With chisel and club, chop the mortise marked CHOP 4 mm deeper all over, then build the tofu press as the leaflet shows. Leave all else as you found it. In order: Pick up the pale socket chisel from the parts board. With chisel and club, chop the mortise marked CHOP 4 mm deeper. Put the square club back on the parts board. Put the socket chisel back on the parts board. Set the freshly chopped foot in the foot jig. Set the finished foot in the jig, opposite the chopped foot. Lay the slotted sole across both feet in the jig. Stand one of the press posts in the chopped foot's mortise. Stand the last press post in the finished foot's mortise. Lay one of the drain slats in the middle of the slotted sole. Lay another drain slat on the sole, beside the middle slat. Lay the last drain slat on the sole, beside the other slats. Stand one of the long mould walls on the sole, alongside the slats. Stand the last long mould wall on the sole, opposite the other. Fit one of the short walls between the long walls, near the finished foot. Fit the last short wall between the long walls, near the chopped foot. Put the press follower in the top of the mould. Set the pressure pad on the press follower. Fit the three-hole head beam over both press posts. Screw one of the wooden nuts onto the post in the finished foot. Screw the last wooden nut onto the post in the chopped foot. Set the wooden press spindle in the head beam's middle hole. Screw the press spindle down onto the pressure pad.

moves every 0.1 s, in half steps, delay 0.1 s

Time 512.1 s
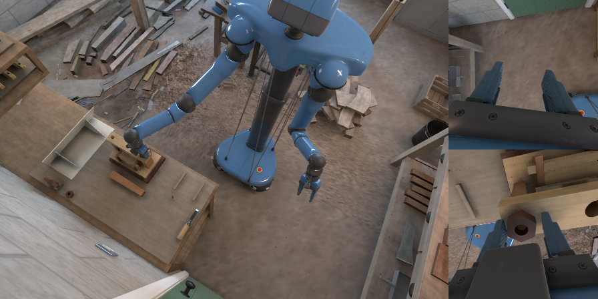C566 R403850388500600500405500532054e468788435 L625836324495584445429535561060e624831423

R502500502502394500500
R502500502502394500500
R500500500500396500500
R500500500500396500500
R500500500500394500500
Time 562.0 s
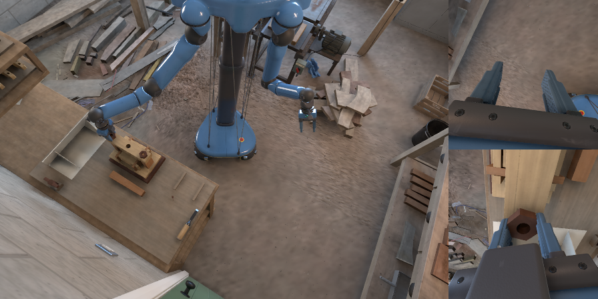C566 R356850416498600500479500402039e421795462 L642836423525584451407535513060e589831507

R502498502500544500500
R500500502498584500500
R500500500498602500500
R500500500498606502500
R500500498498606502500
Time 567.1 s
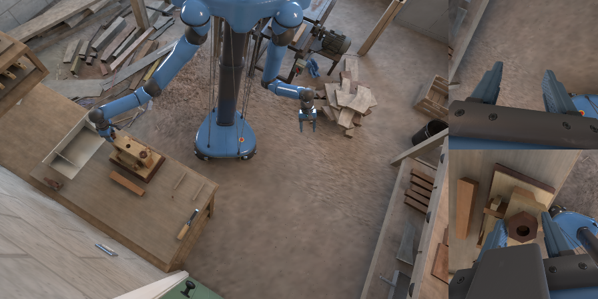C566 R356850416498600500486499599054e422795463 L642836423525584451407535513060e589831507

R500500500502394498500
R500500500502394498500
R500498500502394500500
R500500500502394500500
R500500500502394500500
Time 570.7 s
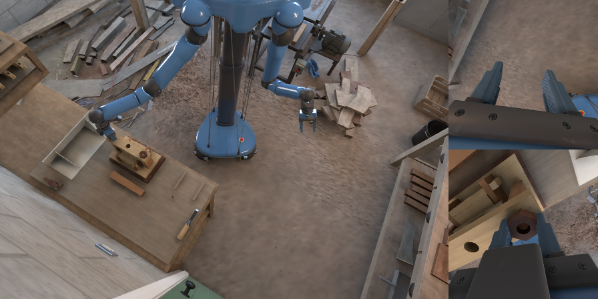C566 R356851416500600501444499583039e421794462 L642836423525584451407535513060e589831507

R494500502498606504500
R494500502498606502500
R494500502498608502500
R494500502498608504500
R496500504498606504500
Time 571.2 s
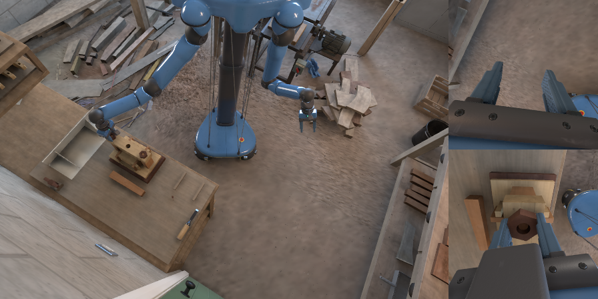C566 R356851415500600501549500587039e421794462 L642836423525584451407535513060e589831507

R496500504498606502500
R496500504498606502500
R496500504498606502500
R496500504498606504500
R496500504498606504500
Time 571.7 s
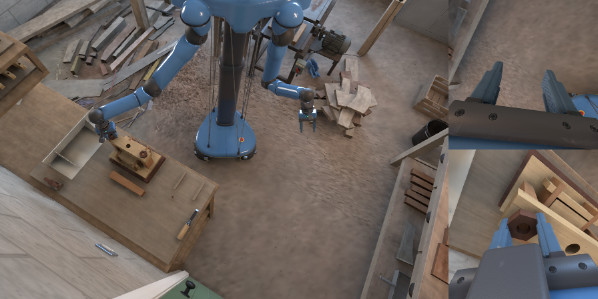C566 R356851416500600500599500515039e421794462 L642836423525584451407535513060e589831507

R496500504498606502500
R496500502500600502500
R496500502500562504500
R498500502500522504500
hold
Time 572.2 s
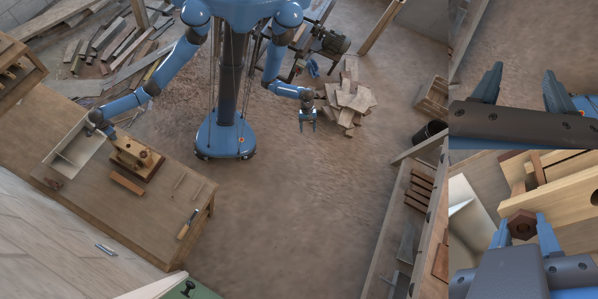C566 R356851416499600500575500434039e421794463 L642836423525584451407535514060e589831507

hold
R498500502500500502515
hold
hold
hold
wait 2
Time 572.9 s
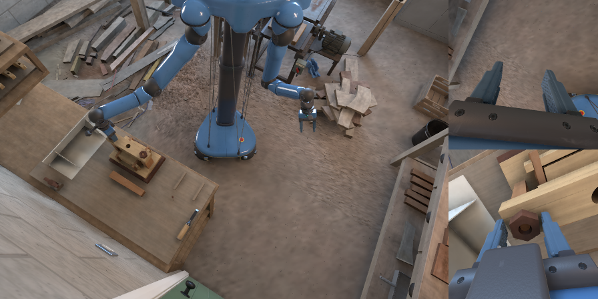C566 R356851416499600500574501433054e421795463 L642836423525584451407535514060e589831507

R500498500502492500500
R502498500502458500500
R502500500500420500500
R500500500500402500500
R498500500502400500500
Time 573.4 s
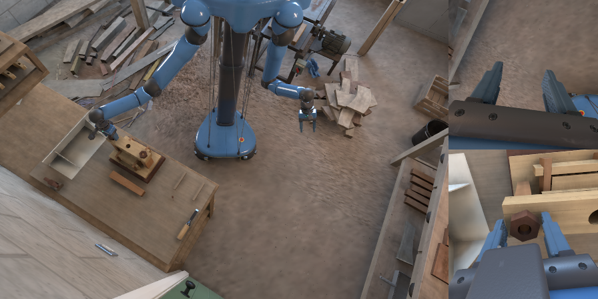C566 R356851416499600500595501468054e421795463 L642836423525584451407535513060e589831507

R500500500502400500500
R500498500502400500500
R500498500502400500500
R500500500502400500500
R500500502500400500500
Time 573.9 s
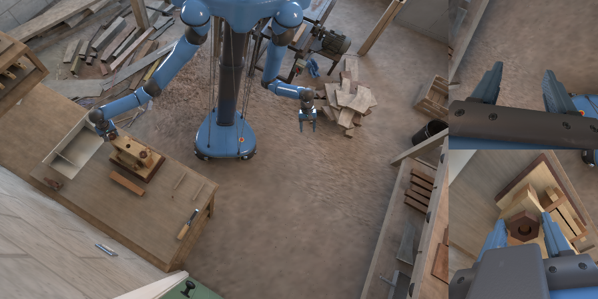C566 R356851416498600500575501566054e421795462 L642836423525584451407535513060e589831507

R500500502500400500500
R500500502502400500500
R502500500502400500500
R500498500502400500500
R500498500502400500500
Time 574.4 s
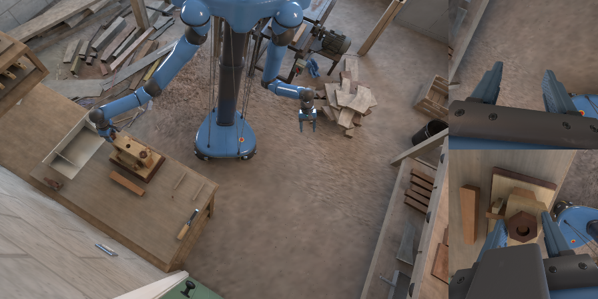C566 R356851416498600500499500600054e422795463 L642836423525584451407535513060e589831507

R500498500502400500500
R500500500502400500500
R500500500502400500500
R500500500502400500500
R500500500502400500500
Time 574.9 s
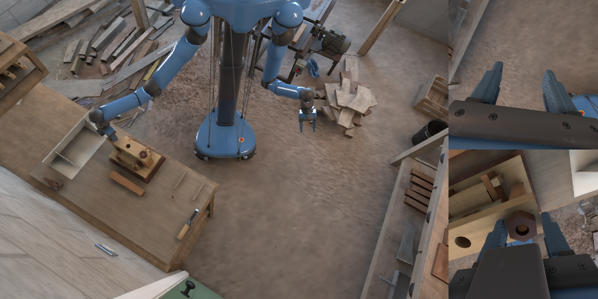C566 R356851416498600500413499549054e422795463 L642836423525584451407535513060e589831507

R500500500502400500500
R500498500502400500500
R500498500502408500500
R500500502502444500500
R502500502500480500500
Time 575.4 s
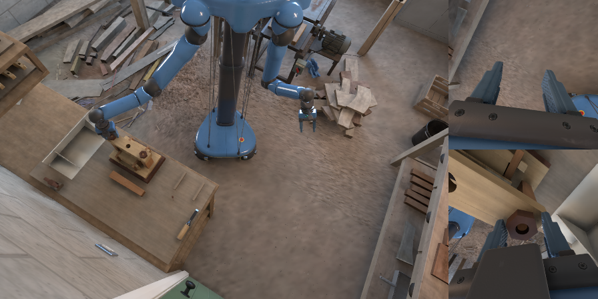C566 R356851416498600500404498472054e421795463 L642836423525584451407535513060e589831507

hold
R500500500500500500460
R500500500500500500460
R500498500500500500460
hold
